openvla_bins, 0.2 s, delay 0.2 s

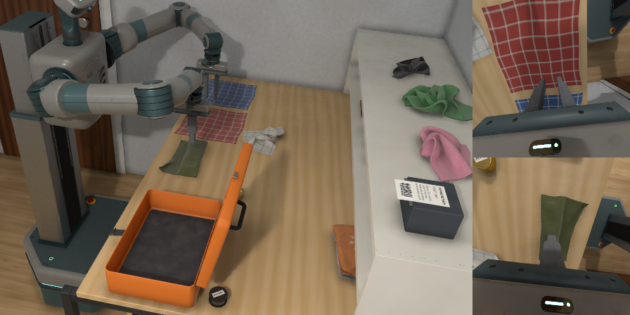R -168 -70 1781, -6 82 57, -98 -15 11, 0. L -114 -276 2091, -7 82 57, -98 -16 12, 30. Base. Camera 1068, 6 -82 -57

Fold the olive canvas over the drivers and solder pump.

129 131 132 127 128 128 111 128 128 128 128 128 128 60 128 128 128
